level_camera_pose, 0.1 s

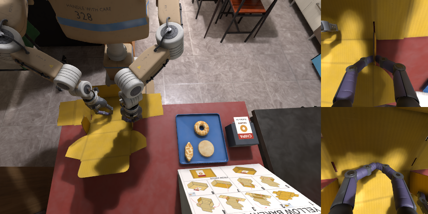R -249 783 269, 22 97 -12, 97 -20 15, 0, tips 0 -2 143, 0 7 145. L -108 727 217, -10 99 -10, 99 11 11, 0, tips 0 8 145, 0 -6 146. Base. Camera 800, 4 93 37, 100 -5 0
R438696317522597488597480515000t500500500i500500500 L473682304490599490599511511000t500500500i500500500 B500500500

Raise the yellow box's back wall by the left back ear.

R438698317521597488597481515000t500518490i500466478 L473681309493596473599510509000t500489495i500517491
